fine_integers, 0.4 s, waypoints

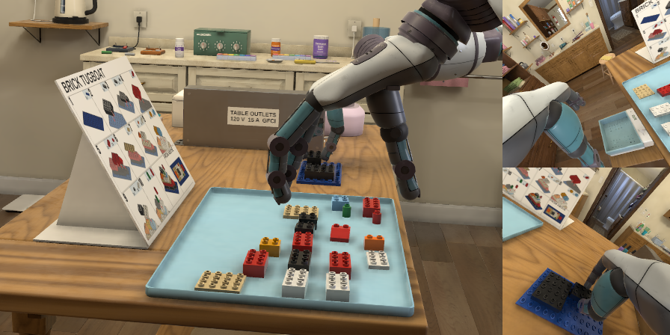R 785 -402 49, 3 1 -100, 99 13 3, 12, tips 22 36 153, 23 81 154, 9 56 78. L 581 542 216, 0 0 -100, -94 -33 0, 119, tips 22 14 152, 30 -130 154, 6 -130 154. Base. Camera 458 1436 438, 24 -94 -23, -97 -26 4
78545,-40229,4854,20587,23526,469,1207,2178,3601,15258,2306,8143,15433,910,5552,7832,58111,54191,21552,25588,-18169,-7,11900,2155,1358,15193,2990,-12960,15359,580,-13013,15447,0,0,0

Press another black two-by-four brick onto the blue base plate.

78637,-40041,3565,20582,23517,474,0,2502,5988,14467,2703,5728,14631,910,5554,7822,58147,54204,21521,25586,-18168,-11,11900,2156,1358,15193,2991,-12959,15360,582,-13012,15448,2,8,0
